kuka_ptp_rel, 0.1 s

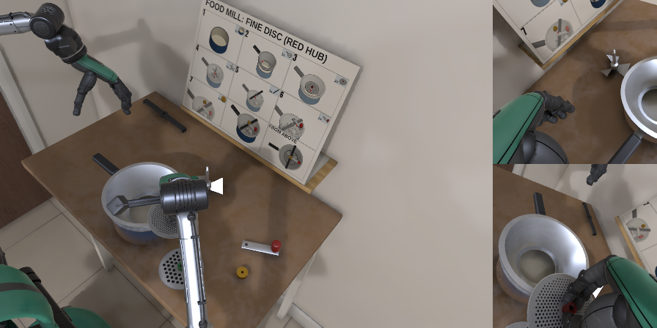R joints 38 49 -22 131 72 -85 -1, 409 -126 173, 0 2 -100, 57 82 1, 7, tips 15 36 124, 24 58 125, 7 57 125, -10 43 56, -22 42 51. L joints 101 67 -81 111 97 -75 32, 467 193 225, -32 -15 -94, -91 33 25, 96, tips 15 12 123, 21 -106 124, 4 -106 126, -13 -106 122, -28 -104 103. Torso joints 238. Base. Camera 152 -478 804, 55 39 -74, 65 -75 10

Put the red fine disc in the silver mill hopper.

R: PTP_REL {A1 1.95, A2 -3.32, A3 -3.90, A4 -1.08, A5 -3.47, A6 -0.19, A7 1.92}
R: GRIP(0.0)
L: GRIP(95.7)
